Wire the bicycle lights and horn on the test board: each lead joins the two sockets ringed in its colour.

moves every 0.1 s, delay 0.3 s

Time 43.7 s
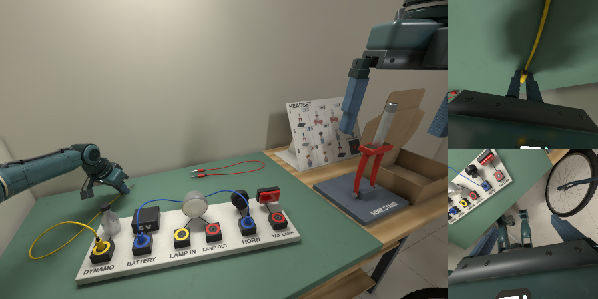C527 R560526316500600501599500490110e604489257 L410614393515591540406501534013e394551298 E506527

L500490500
L500483500
L500478500
L500478500
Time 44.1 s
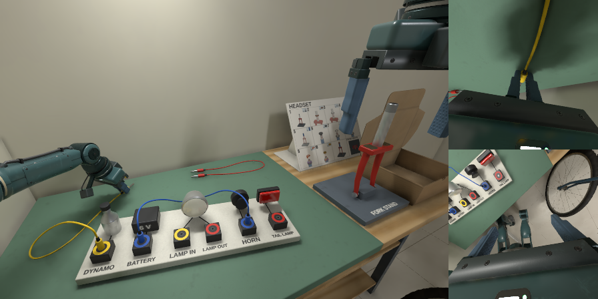C527 R560526316500600501599500490110e604489257 L410613393515591540406500534013e394550298 E506527

L500483500
hold
L500498500
hold
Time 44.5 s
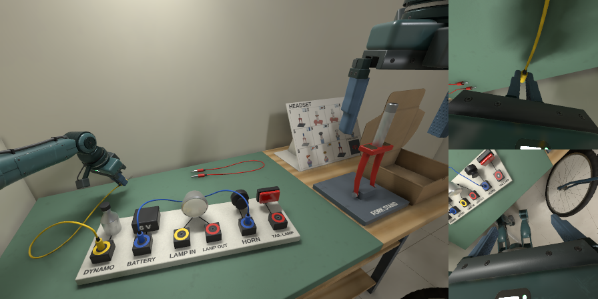C527 R560526316500600501599500490110e604489257 L410604393515591540406501533013e393547297 E506527

hold
L506489497497502505500e505489504
L513476494493504510500e511481508
L520464491490505515500e519474513
L523459487487506518500e526470515
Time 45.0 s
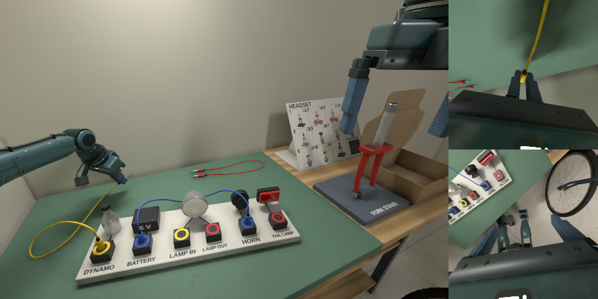C527 R560526316500600501599500490110e604489257 L410602393514591539406500534013e393546297 E506527

L526456484485508519500
L527458481485509519500
L528461479485509519500
L530462477484510519500
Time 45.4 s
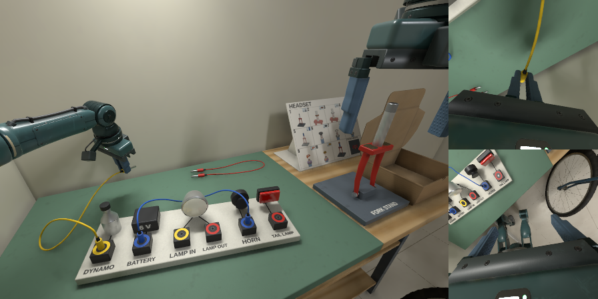C527 R560526316500600501599500490110e604489257 L419586388495597523411485543013e401536302 E506527

L532464474484511519500
L534468471484512519500e538479506
L535473469484514519500e538475501
L535477468485515518500e537473498
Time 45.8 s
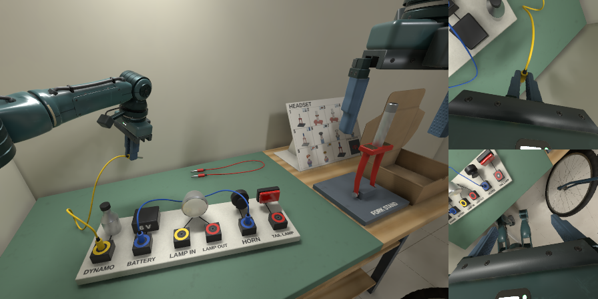C527 R560526316500600501599500490110e604489257 L432569378469595504425473561013e416525308 E506527

L535483467485516518500e534476495
L536489465486517517500e535476492
L536497464486520517500e534477490
L535504463487522517500e532482490
